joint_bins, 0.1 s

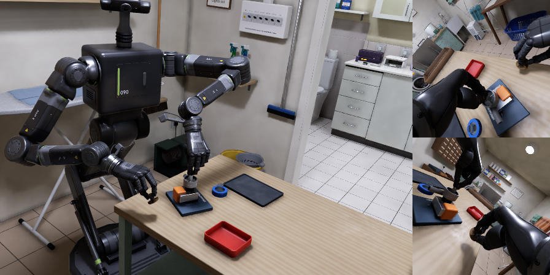R joints 2 38 -17 121 34 -35 4, 457 -166 879, 46 27 -85, 74 42 53, 5, tips 15 36 124, 24 56 125, 7 57 126, -10 43 56, -22 42 51. L joints 99 22 -111 107 52 -57 80, 472 -9 928, 1 -1 -100, -93 37 -1, 0, tips 14 -42 124, 22 -48 124, 6 -48 124, -10 -41 59, -22 -41 53. Torso joints 309. Base. Camera 1329 -766 1541, -67 63 -39, 66 75 9

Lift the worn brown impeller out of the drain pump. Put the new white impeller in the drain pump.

128 128 128 128 128 128 128 0 128 128 128 128 128 128 128 128 128 128 128 128 128 128 128 128 128 128 128 128 128 128 0 129 126 127 127 129 127 128 131 127 129 127 127 128 127 127 128 128 128 128
